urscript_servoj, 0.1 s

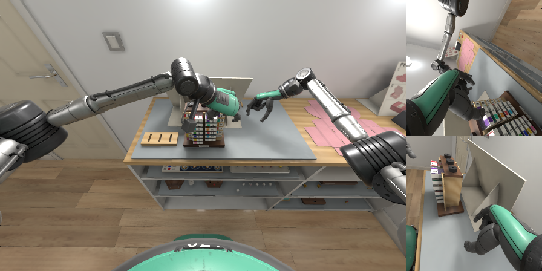R joints 62 33 -39 50 90 -83 -41, 589 -241 143, -26 23 -94, 65 76 1, 35, tips 15 12 124, 15 81 125, 7 44 74, -10 40 66, -21 39 60. L joints 79 31 -75 109 70 -57 -28, 461 -70 235, 49 -4 -87, 10 99 1, 43, tips 15 -6 124, 15 -86 125, 6 -44 74, -10 -40 66, -21 -39 59. Torso joints 337. Base. Head 0 45. Camera 99 0 543, 68 0 -74, 0 -100 0
servoj([1.0875, 0.5826, -0.6763, 0.8677, 1.5626, -1.4421, -0.7111]) # right
rq_move(162) # right
set_thumb([0.015, 0.012, 0.124]) # right
set_index([0.015, 0.081, 0.125]) # right
set_middle([0.007, 0.044, 0.074]) # right
set_ring([-0.010, 0.040, 0.066]) # right
set_little([-0.021, 0.039, 0.060]) # right
servoj([1.3813, 0.5416, -1.3160, 1.9029, 1.2274, -0.9887, -0.4893]) # left
rq_move(140) # left
set_thumb([0.015, -0.006, 0.124]) # left
set_index([0.015, -0.086, 0.125]) # left
set_middle([0.006, -0.044, 0.074]) # left
set_ring([-0.010, -0.040, 0.066]) # left
set_little([-0.021, -0.039, 0.059]) # left
set_torso([0.337])
set_base([0.000, 0.000, 0.0000])
set_head([0.0006, 0.7853])

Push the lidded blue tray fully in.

servoj([1.0884, 0.5818, -0.6770, 0.8671, 1.5616, -1.4417, -0.7109]) # right
rq_move(161) # right
set_index([0.015, 0.082, 0.125]) # right
set_ring([-0.010, 0.040, 0.065]) # right
servoj([1.3022, 0.6274, -1.3909, 2.0614, 0.9355, -0.8928, -0.3629]) # left
rq_move(152) # left
set_thumb([0.015, -0.012, 0.124]) # left
set_index([0.015, -0.080, 0.125]) # left
set_middle([0.006, -0.044, 0.073]) # left
set_ring([-0.010, -0.040, 0.065]) # left
set_base([0.000, 0.000, 0.0001])
